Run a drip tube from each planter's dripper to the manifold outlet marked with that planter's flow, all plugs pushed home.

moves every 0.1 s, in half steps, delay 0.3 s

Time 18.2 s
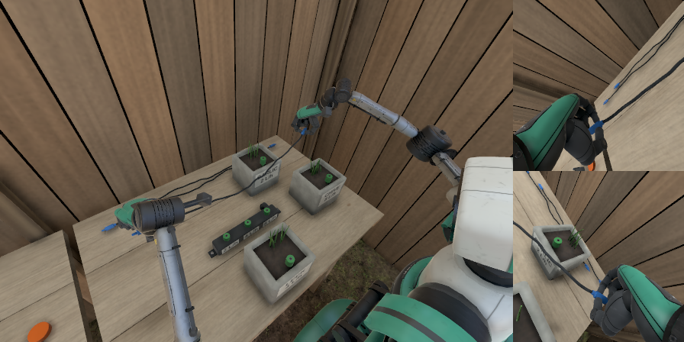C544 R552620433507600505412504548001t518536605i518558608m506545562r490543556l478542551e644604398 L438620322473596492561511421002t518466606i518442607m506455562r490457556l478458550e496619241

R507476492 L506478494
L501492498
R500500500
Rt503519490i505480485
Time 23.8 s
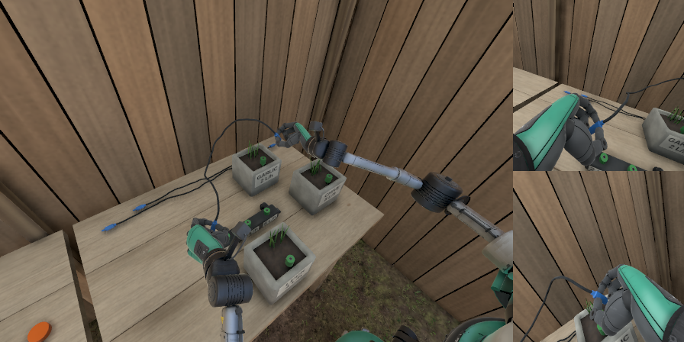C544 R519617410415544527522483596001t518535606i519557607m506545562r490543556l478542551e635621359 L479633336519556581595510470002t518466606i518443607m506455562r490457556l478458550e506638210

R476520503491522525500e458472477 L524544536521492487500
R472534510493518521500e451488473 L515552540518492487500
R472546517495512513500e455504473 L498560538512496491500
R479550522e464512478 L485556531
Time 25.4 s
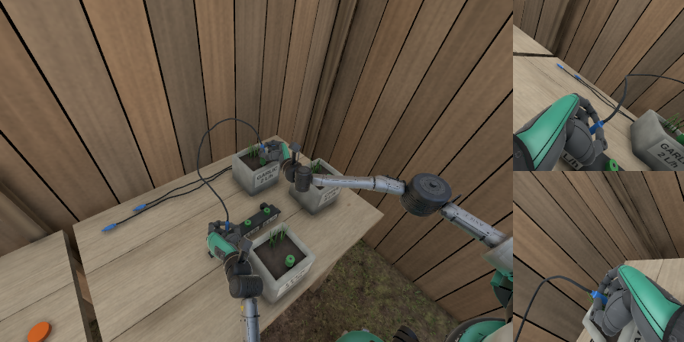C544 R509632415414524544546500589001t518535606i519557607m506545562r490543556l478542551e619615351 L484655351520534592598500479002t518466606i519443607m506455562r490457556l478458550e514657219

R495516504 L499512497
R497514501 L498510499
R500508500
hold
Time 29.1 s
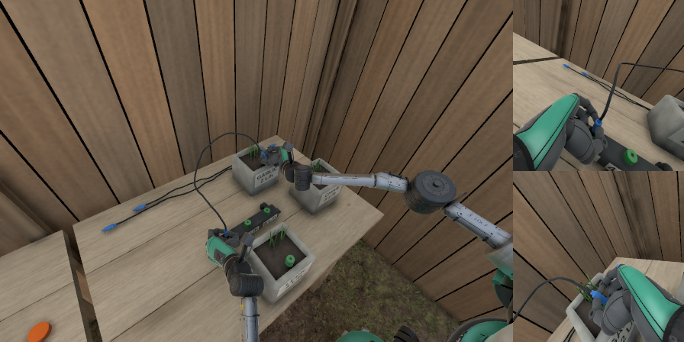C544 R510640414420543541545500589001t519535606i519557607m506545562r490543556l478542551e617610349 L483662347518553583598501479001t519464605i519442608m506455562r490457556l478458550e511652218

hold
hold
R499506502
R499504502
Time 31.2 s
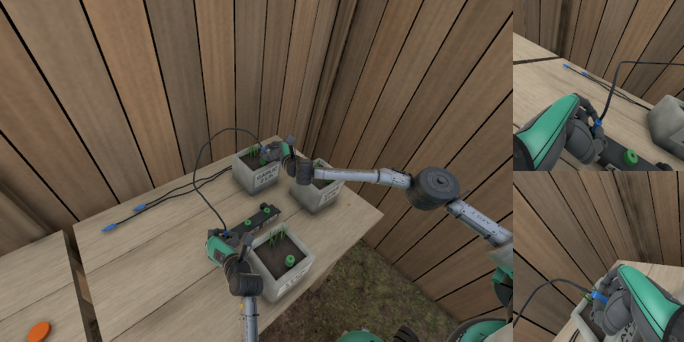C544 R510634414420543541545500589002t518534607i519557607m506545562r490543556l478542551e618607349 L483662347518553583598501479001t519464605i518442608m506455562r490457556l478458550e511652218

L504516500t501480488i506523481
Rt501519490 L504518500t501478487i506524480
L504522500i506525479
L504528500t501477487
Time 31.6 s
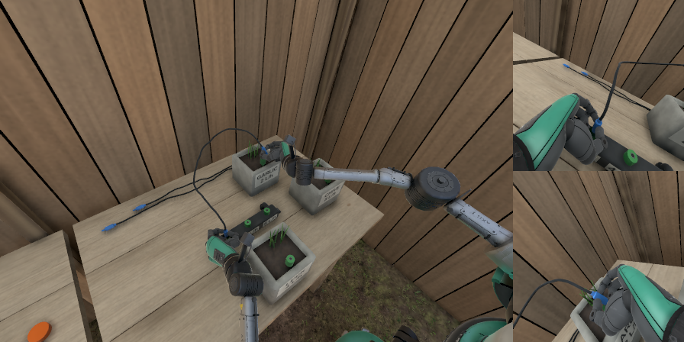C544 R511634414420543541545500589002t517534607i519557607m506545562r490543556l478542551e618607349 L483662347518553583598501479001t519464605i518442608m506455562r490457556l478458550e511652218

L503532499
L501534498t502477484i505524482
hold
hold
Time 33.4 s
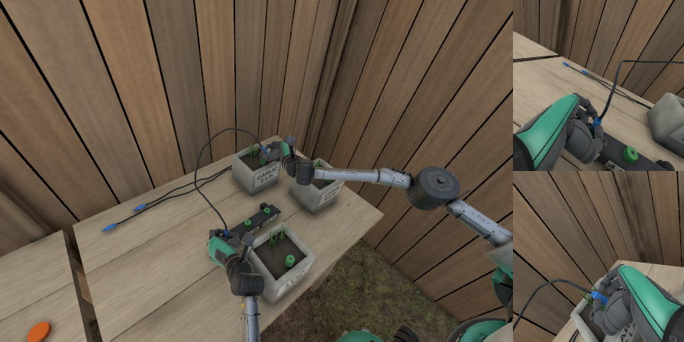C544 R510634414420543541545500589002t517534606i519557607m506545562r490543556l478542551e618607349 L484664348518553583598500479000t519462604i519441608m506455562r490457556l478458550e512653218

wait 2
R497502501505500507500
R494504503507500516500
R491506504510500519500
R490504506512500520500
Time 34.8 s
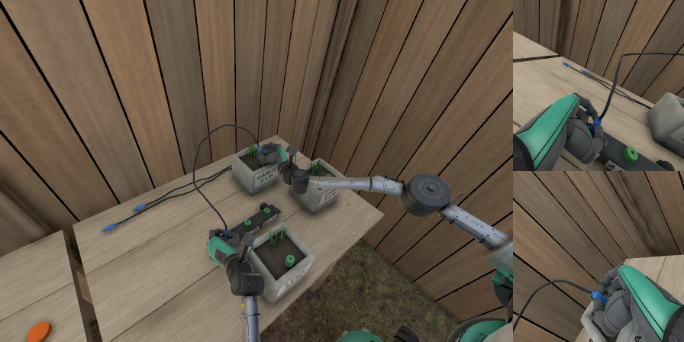C544 R507635416413524544545500589002t517534606i519557607m506545562r490543556l478542551e615612348 L484664348518553583598500479000t519462604i519441608m506455562r490457556l478458550e512653218

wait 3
R499502502
R499504502
R498508499
R499508497499500497500
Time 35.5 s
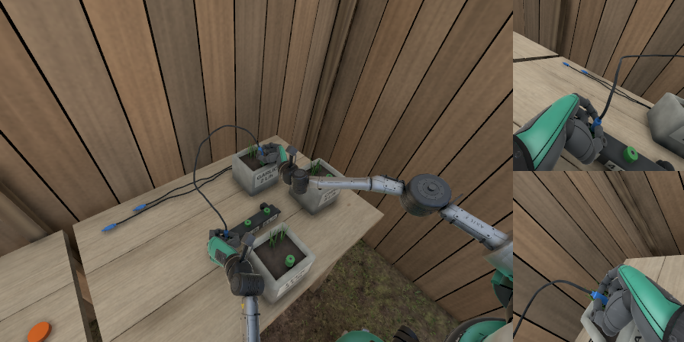C544 R507636416413524544545500589001t517534606i519557607m506545562r490543556l478542551e615612348 L484664348518553583598500479000t519462604i519441608m506455562r490457556l478458550e512653218

R506504494495500488500
R511502492489500478500
R514500492487500474500
R512506491487500477500
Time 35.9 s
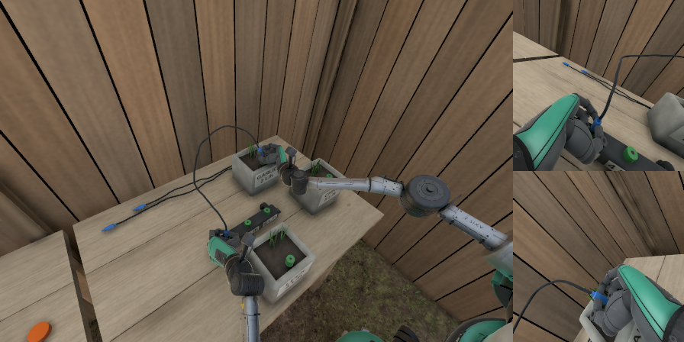C544 R507637416414526544545499589001t517534606i519557607m506545562r490543556l478542551e616612348 L484664348518553583598500479000t519462604i519441608m506455562r490457556l478458550e512653218

R506508494492500486500
R499508497
R498510499
R500510500
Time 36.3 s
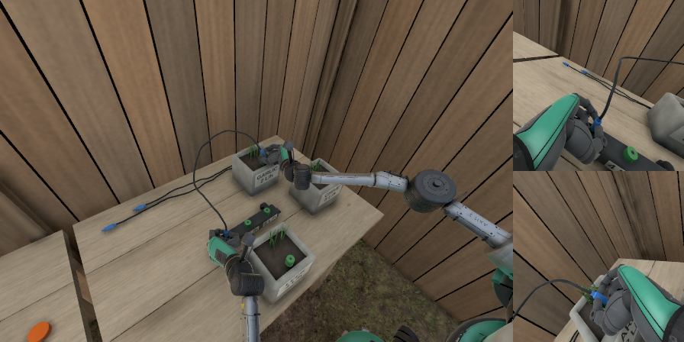C544 R510639414420543541545500589001t518534606i519557607m506545562r490543556l478542551e617609349 L484664348518553583598500479000t519462604i519441608m506455562r490457556l478458550e512653219

R500510500
hold
hold
hold
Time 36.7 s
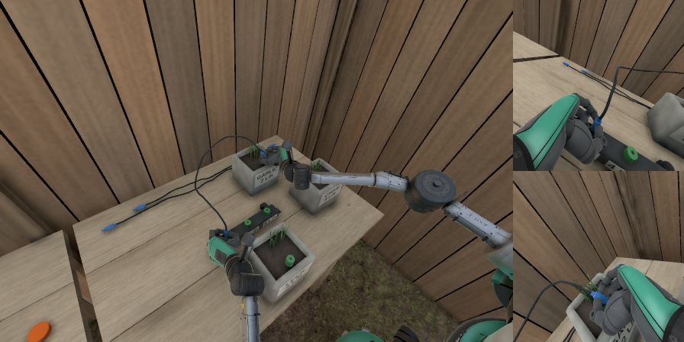C544 R510640414420544540545500589001t518535606i519557607m506545562r490543556l478542551e617609349 L484664348518553583598500479000t519462604i519441608m506455562r490457556l478458550e512653219

hold
hold
hold
hold
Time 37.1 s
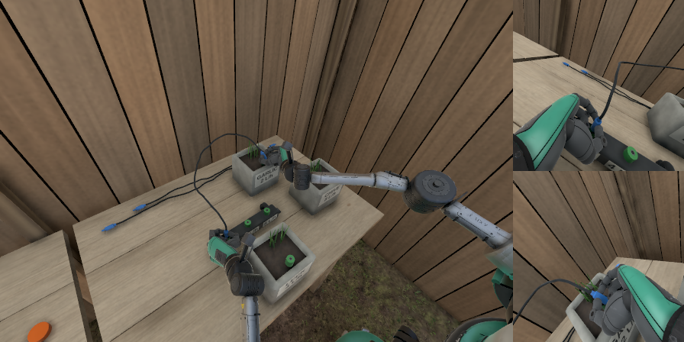C544 R510640414420544540545500589001t518535606i519557607m506545562r490543556l478542551e617609349 L484664348518553583598500479000t519462604i519441608m506455562r490457556l478458550e512653219

R498506499
R500502500
R500498500
R500492500
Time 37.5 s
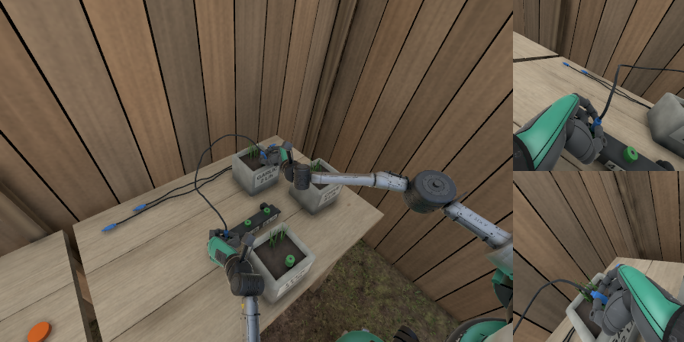C544 R510640414420544540545500589001t518535606i519557607m506545562r490543556l478542551e617609349 L484664348518553583598500479000t519462604i519441608m506455562r490457556l478458550e512653219

R498482499
R498474499
R501474498
R501478498
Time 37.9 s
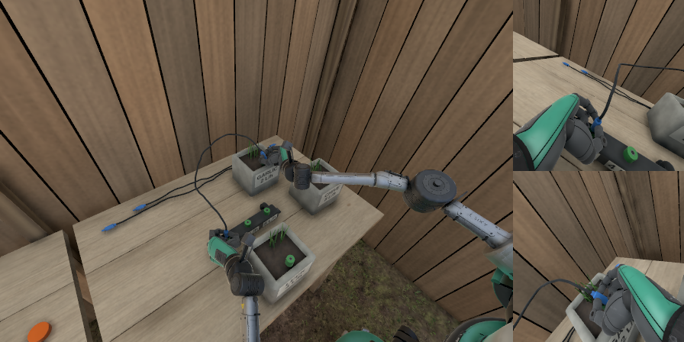C544 R510639414420544540545500589001t518535606i519557607m506545562r490543556l478542551e617608349 L484664348518553583598500479000t519462604i519441608m506455562r490457556l478458550e512653218

hold
R498496499
hold
hold
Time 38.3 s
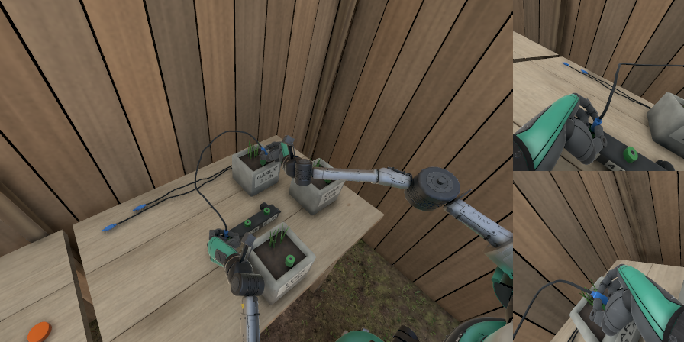C544 R510634414420544540545500589001t518535606i519557607m506545562r490543556l478542551e617606349 L484664348518553583598500479000t519462604i519441608m506455562r490457556l478458550e512653218

hold
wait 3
R496500503503500506500
R494504503507500516500
R490506506511500522500
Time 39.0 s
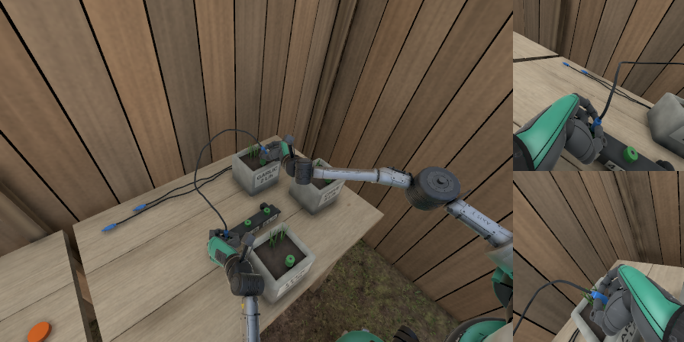C544 R510634414420544540545500589001t517535606i519557607m506545562r490543556l478542551e617606349 L484664348518553583598500479000t519462604i519441608m506455562r490457556l478458550e512653218

R489508508513500523500
R488510505509500516500
R491508504506500510500
R494506503
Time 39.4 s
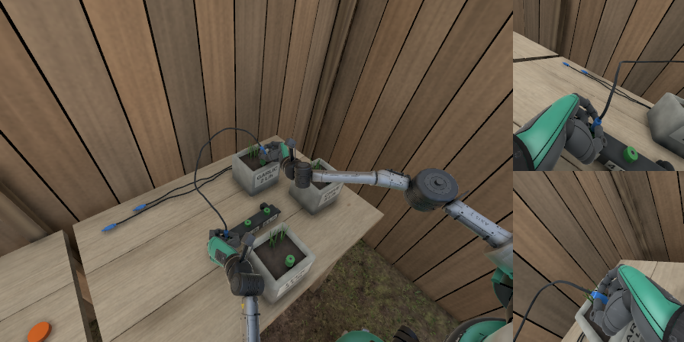C544 R508634415415532543545500589001t517535606i519557607m506545562r490543556l478542551e617610348 L484664348518553583598500479000t519462604i519441608m506455562r490457556l478458550e512653218

R497502501501500503500
hold
hold
hold
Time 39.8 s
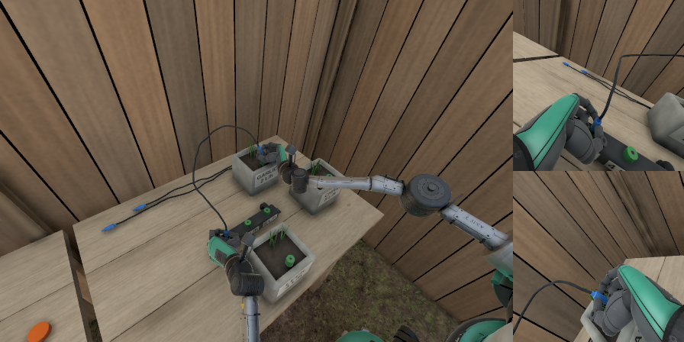C544 R507635416413525544545500589001t517535606i519557607m506545562r490543556l478542551e615612347 L484664348518553583598500479000t519462604i519441608m506455562r490457556l478458550e512653218

hold
hold
hold
hold
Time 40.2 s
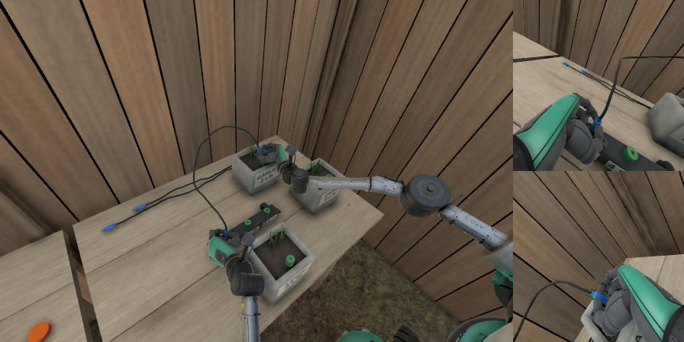C544 R507636416413524544545500589001t517535606i519557607m506545562r490543556l478542551e615612347 L484664348518553583598500479000t519462604i519441608m506455562r490457556l478458550e512653218

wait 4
R500498500
R499500502
R499502502
R498506499
R501508498
R501508498499500497500
R506504497495502488500
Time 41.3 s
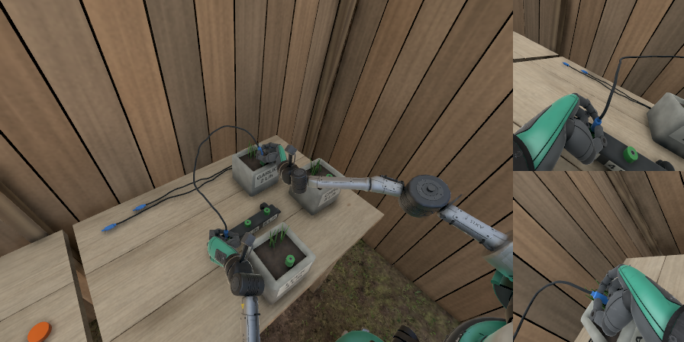C544 R506636417413524544545500589001t517535606i519557607m506545562r490543556l478542551e615613347 L484664348518553583598500479000t519462604i519441608m506455562r490457556l478458550e512653218

R513500493489502478500
R515500490488500475500
R513506489489500478500
R507508495494500485500
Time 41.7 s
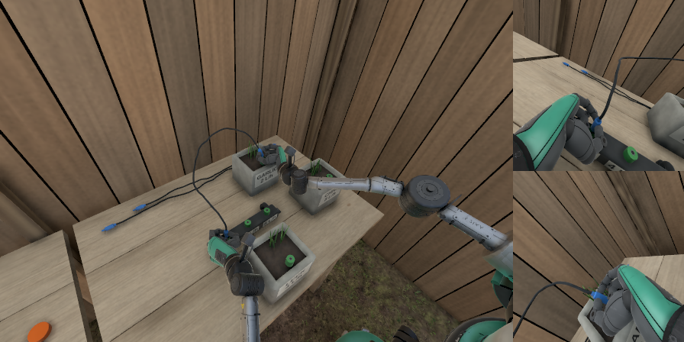C544 R508637416416533543546500589001t517535606i519557607m506545562r490543556l478542551e616611348 L484664348518553583598500479000t519462604i519441608m506455562r490457556l478458550e512653218

R499508497497500494500
R498510499
R498512499
hold
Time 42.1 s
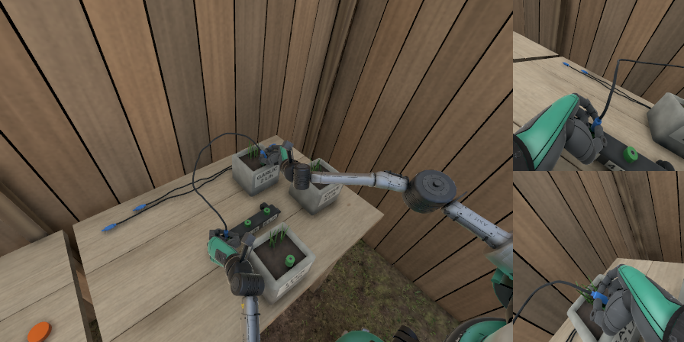C544 R510639414420544541546500589001t517535606i519557607m506545562r490543556l478542551e616609348 L484664348518553583598500479000t519462604i519441608m506455562r490457556l478458550e512653218

hold
hold
hold
hold
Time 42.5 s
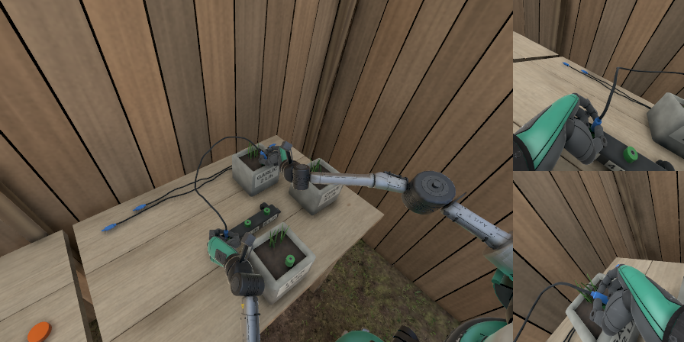C544 R510640414420544541546500589001t517535606i519557607m506545562r490543556l478542551e616610348 L484664348518553583598500479000t519462604i519441608m506455562r490457556l478458550e512653219

hold
R500506500
R500504500
R500500500
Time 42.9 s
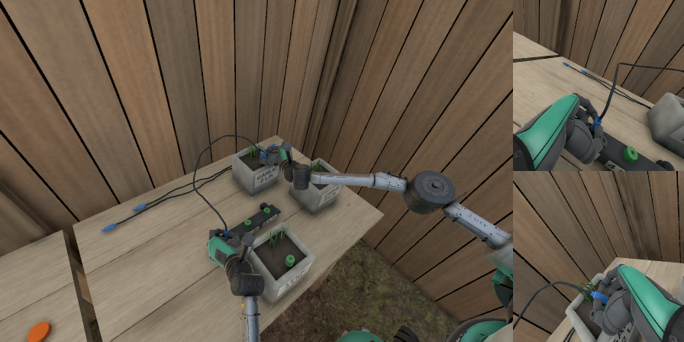C544 R510640414420544541546500589001t518535606i519557607m506545562r490543556l478542551e616610348 L484664348518553583598500479000t519462604i519441608m506455562r490457556l478458550e512653219

R499492502
R499484502
R500474500
R501474498
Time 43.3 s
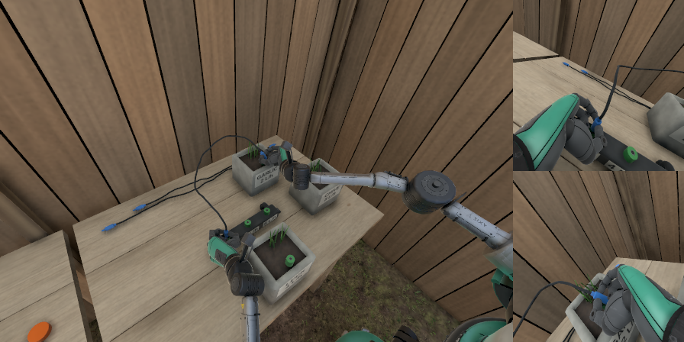C544 R510639415420545541546500589001t517535606i519557607m506545562r490543556l478542551e616609348 L484664348518553583598500479000t519462604i519441608m506455562r490457556l478458550e512653219

R499476497 Lt503478486
R498488499
hold
hold
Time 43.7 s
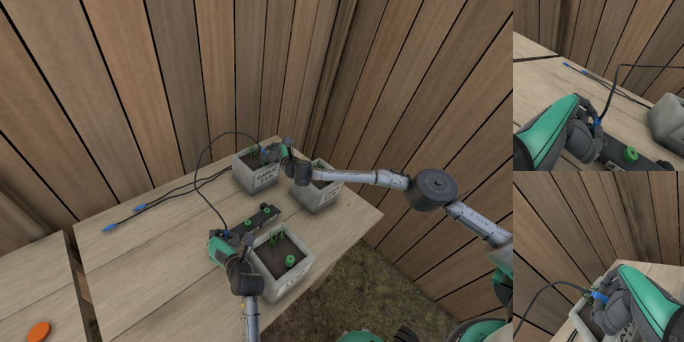C544 R510635415420544541546500589001t517535606i519557607m506545562r490543556l478542551e617607348 L484664348518553583598500479000t519462604i519441608m506455562r490457556l478458550e512653218

hold
R496500500505500507500
R492502502508500514500
R489506503510500519500
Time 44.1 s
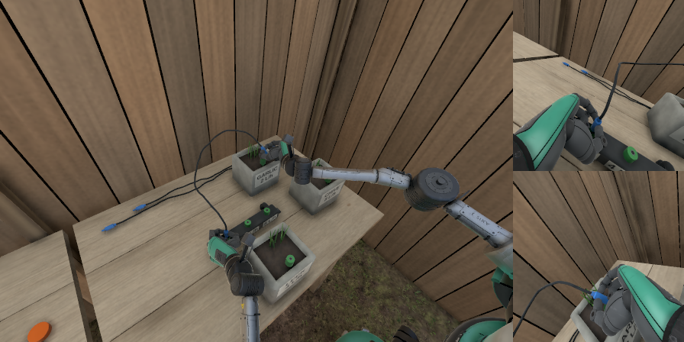C544 R510634415420544541546500589001t517535606i519557607m506545562r490543556l478542551e617607348 L484664348518553583598500479000t519462604i519441608m506455562r490457556l478458550e512653218

R488508505511500522500
R488510505509500516500
R490510506506500510500
R492504502
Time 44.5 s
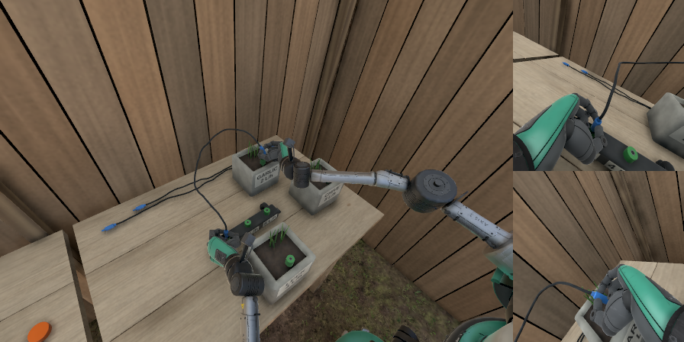C544 R508634415416533543546500589001t517535606i519557607m506545562r490543556l478542551e616610348 L484664348518553583598500479000t519462604i519441608m506455562r490457556l478458550e512653218

hold
R501500498
hold
hold
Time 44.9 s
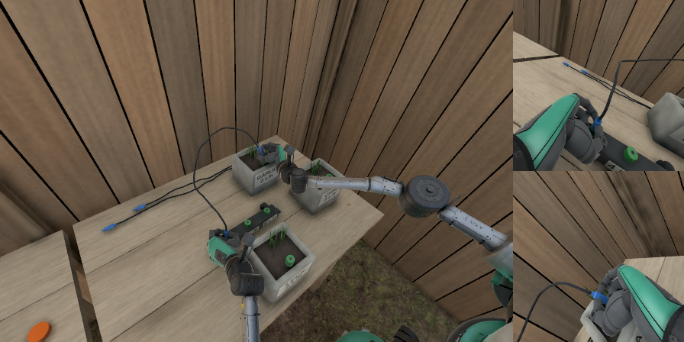C544 R506635416414526544546499589001t517535606i519557607m506545562r490543556l478542551e614612346 L484664348518553583598500479000t519462604i519441608m506455562r490457556l478458550e512653218

hold
hold
hold
Rt504519491i505481484
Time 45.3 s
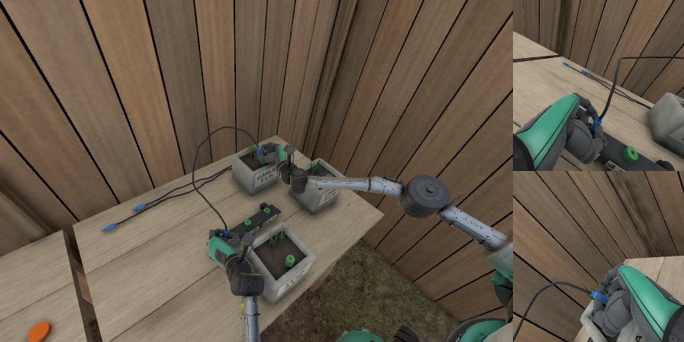C544 R506636416414526544546499589001t517535606i519557607m506545562r490543556l478542551e614612347 L484664348518553583598500479000t519462604i519441608m506455562r490457556l478458550e512653218

hold
hold
hold
hold
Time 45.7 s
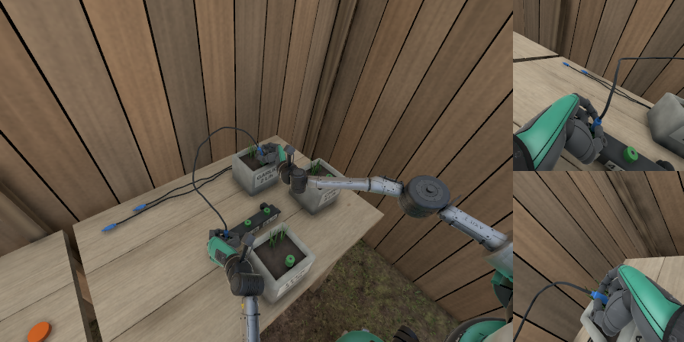C544 R506636416414526544546499589001t518535606i519557607m506545562r490543556l478542551e614612347 L484664348518553583598500479000t519462604i519441608m506455562r490457556l478458550e512653218

hold
hold
hold
hold
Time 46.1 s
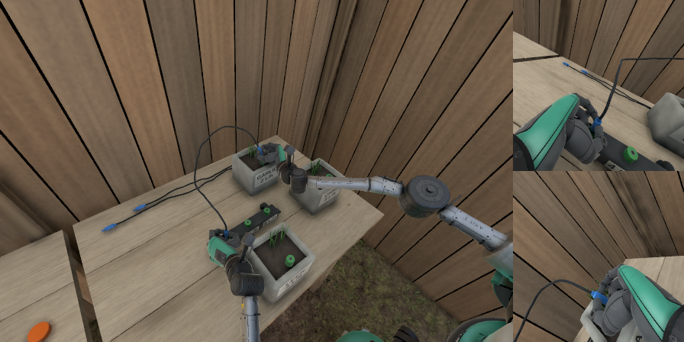C544 R506636416414526544546499589001t518534606i519557607m506545562r490543556l478542551e614612347 L484664348518553583598500479000t519462604i519441608m506455562r490457556l478458550e512653218

R501500503
R503502504
R504506502
R503506499
R502506496
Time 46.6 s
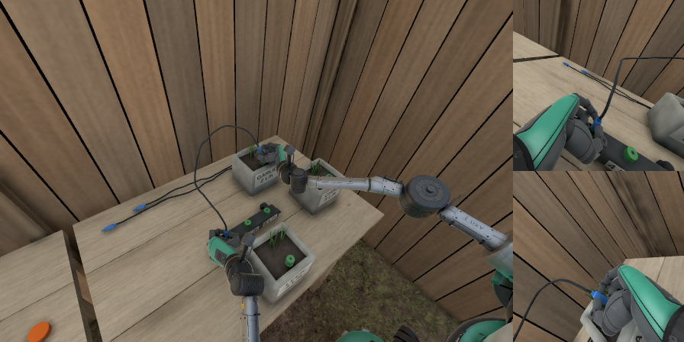C544 R507636417414526544546499589001t519534607i519557607m506545562r490543556l478542551e614613347 L484664348518553583598500479000t519462604i519441608m506455562r490457556l478458550e512653218

R502506496
hold
R501502498
Rt501519490
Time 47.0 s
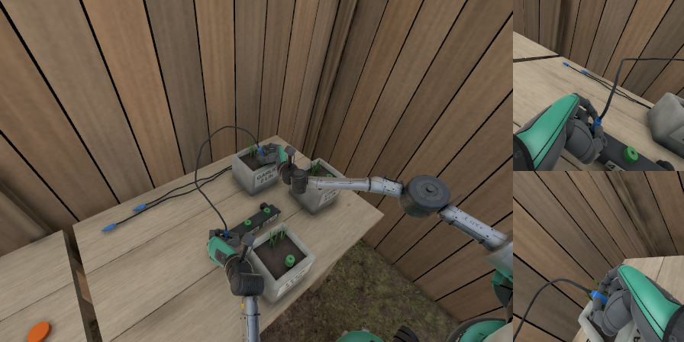C544 R507637417414526544546499589001t519534607i519557607m506545562r490543556l478542551e615613347 L484664348518553583598500479000t519462604i519441608m506455562r490457556l478458550e512653218

hold
hold
hold
hold
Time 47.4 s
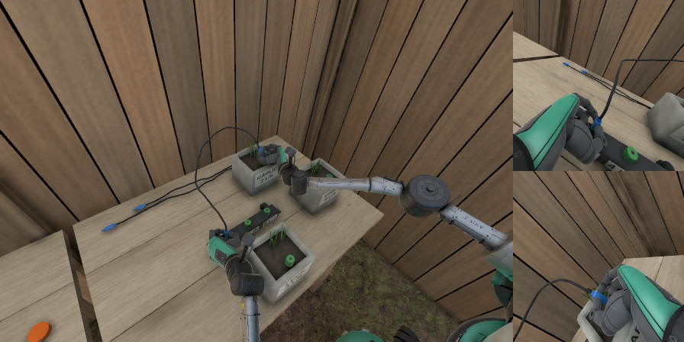C544 R507637417414526544546499589001t518534606i519557607m506545562r490543556l478542551e615613348 L484664348518553583598500479000t519462604i519441608m506455562r490457556l478458550e512653218

hold
hold
R499502497
R501504498
R504504497496500495500
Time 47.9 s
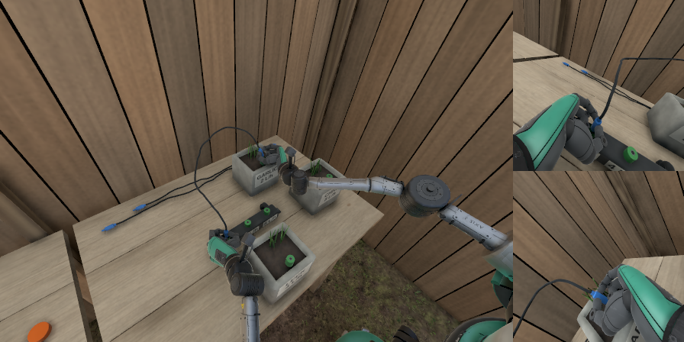C544 R507637417414526544546499589001t518535606i519557607m506545562r490543556l478542551e615613348 L484664348518553583598500479000t519462604i519441608m506455562r490457556l478458550e512653218

R506506494492500489500
R507506492491500484500
R508506493492500482500
R508508493491500484500
